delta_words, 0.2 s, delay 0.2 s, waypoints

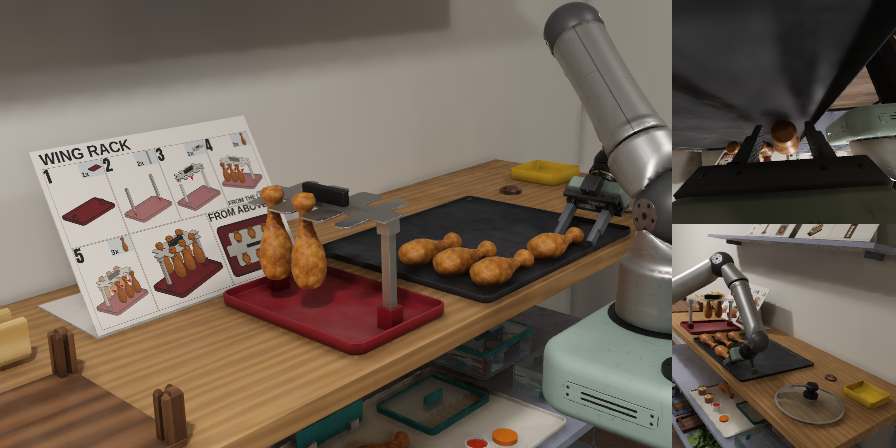R 443 491 1528, -53 65 -54, 72 0 -70, 58. Camera 514, -1 29 96, 100 3 0

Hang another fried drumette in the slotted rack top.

R tipaway 0 close 40
